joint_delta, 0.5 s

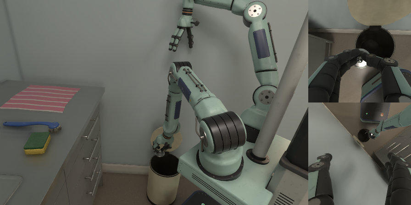R joints -10 24 7 66 -61 116 -114, 599 -232 1206, 0 0 -100, 0 100 0, 152, tips 0 -92 177, 15 90 178, -15 90 178. L joints -34 86 -14 103 22 -23 72, 534 -63 535, 34 -15 -93, -60 -79 -10, 6, tips 0 16 176, 15 -8 175, -15 -18 178. Torso joints 470. Camera -139 784 1442, 60 -66 -46, -71 -70 9

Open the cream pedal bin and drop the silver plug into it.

R501500500502501498501500 L487670507309507531471494t500493497i500500500m500512495 T501
